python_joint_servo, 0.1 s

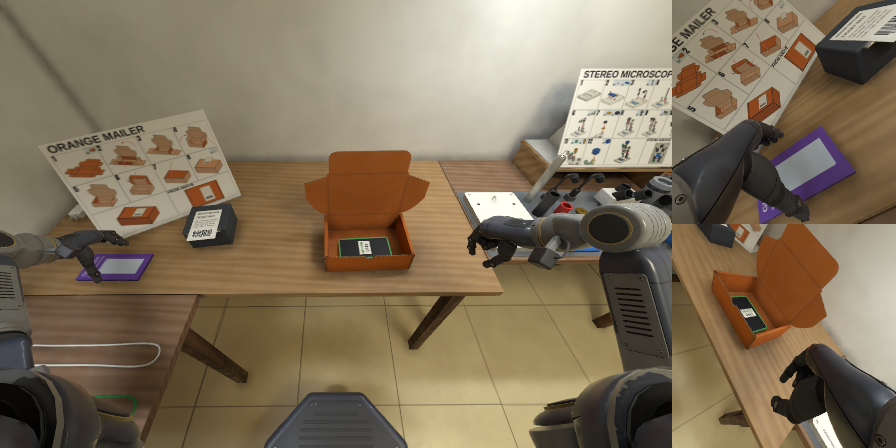R joints 84 54 -62 110 72 -89 -19, 422 -329 903, 0 0 -100, 87 50 0, 12, tips 15 28 124, 15 65 125, 6 43 75, -10 40 66, -22 39 60. L joints 74 57 -43 50 62 -69 -45, 484 624 798, 3 0 -100, -100 0 -3, 96, tips 15 12 123, 21 -106 124, 4 -106 126, -12 -107 122, -27 -102 104. Torso joints 501. Base. Head 0 48. Camera 111 1 1361, 67 0 -74, 0 -100 0
right.servo_j([1.461, 0.935, -1.089, 1.919, 1.256, -1.546, -0.327])
right.gripper.move(0.012)
right.move_thumb(0.015, 0.028, 0.124)
right.move_index(0.015, 0.065, 0.125)
right.move_middle(0.006, 0.043, 0.075)
right.move_ring(-0.010, 0.040, 0.066)
right.move_little(-0.022, 0.039, 0.060)
left.servo_j([1.287, 1.003, -0.748, 0.875, 1.080, -1.204, -0.789])
left.gripper.move(0.096)
left.move_thumb(0.015, 0.012, 0.123)
left.move_index(0.021, -0.106, 0.124)
left.move_middle(0.004, -0.106, 0.126)
left.move_ring(-0.012, -0.107, 0.122)
left.move_little(-0.027, -0.102, 0.104)
torso.move(0.501)
base.move(0.000, 0.000, 0.000)
head.move(-0.001, 0.838)

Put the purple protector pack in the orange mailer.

right.move_thumb(0.015, 0.027, 0.124)
right.move_ring(-0.010, 0.041, 0.067)
left.servo_j([1.286, 0.978, -0.746, 0.859, 1.076, -1.178, -0.816])
left.move_index(0.021, -0.105, 0.124)
left.move_little(-0.028, -0.104, 0.102)
head.move(0.001, 0.839)
